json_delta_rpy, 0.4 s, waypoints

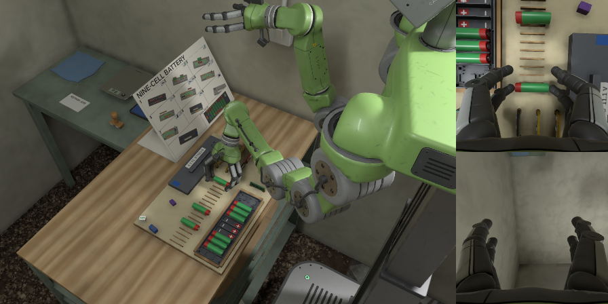R 612 -183 549, 98 0 -18, 0 100 0, 126, tips 18 -74 147, 18 74 147, -18 74 147, -18 -74 147. L 509 16 43, 0 42 -91, 100 0 0, 61, tips 18 39 147, 18 -39 147, -18 -40 147, -18 40 146. Base. Camera 51 703 1120, 35 -57 -75, -85 -52 0

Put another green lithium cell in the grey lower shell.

{"right": {"position": {"x": 0.2, "y": 0.0, "z": -0.1}}, "left": {"position": {"x": -1.6, "y": 1.7, "z": 21.4}, "grip": 0.46, "thumb": {"thumb_x": 0.0, "thumb_y": -1.4, "thumb_z": 0.3}, "index": {"index_x": 0.0, "index_y": 1.4, "index_z": 0.4}, "middle": {"middle_x": 0.0, "middle_y": 3.1, "middle_z": 0.8}, "ring": {"ring_x": 0.0, "ring_y": -3.1, "ring_z": 0.8}}, "base": {"forward": 0.1, "left": -0.1, "turn_left": 0.0}}
